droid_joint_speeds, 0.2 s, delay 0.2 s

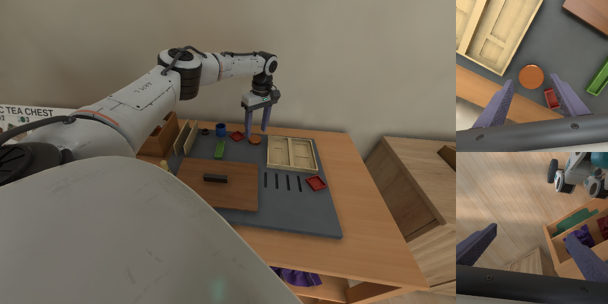R joints 14 99 24 131 -57 111 -132, 250 -351 302, 0 0 -100, 0 100 0, 128. L joints 91 39 -105 41 102 -81 79, 599 436 79, 0 0 -100, -98 21 0, 68. Torso joints 359. Base. Head 49 44. Camera 124 62 532, 47 54 -69, 75 -66 0

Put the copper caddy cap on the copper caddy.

[0.00, -0.01, 0.00, 0.00, 0.00, 0.01, 0.00, 0.00, -0.18, -0.03, 0.06, -0.10, 0.01, 0.14, -0.08, 0.47, 0.000, 0.000, 0.000, 0.00, 0.00, 0.00]
